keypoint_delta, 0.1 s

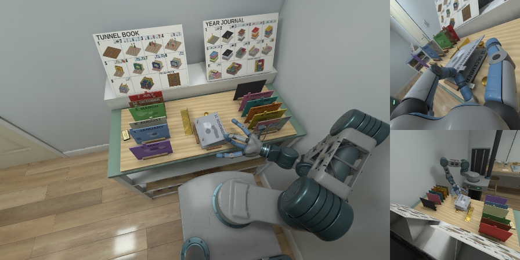R 155 661 369, -87 18 47, 24 97 8, 0, tips 0 -8 157, 96 0 156, 0 8 156, -97 0 156. Base. Head -10 58. Camera 738, 0 85 53, 100 0 0

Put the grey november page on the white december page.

R500504500499503500500502500t500504498i500500500m500492496r500500500
